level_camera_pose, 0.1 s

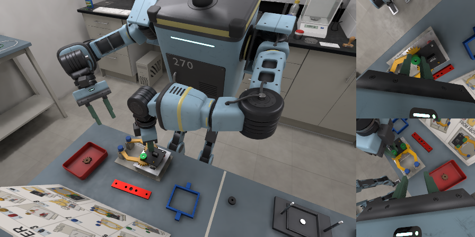R -256 461 474, 40 79 -46, -75 0 -66, 42. L -99 546 420, 0 100 0, 25 0 -97, 22. Base. Camera 618, 0 70 72, 100 -1 0
R436615368540579454425500434042 L475637355500600500525500403022 B500500500

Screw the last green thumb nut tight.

L475637355500600500482500402000
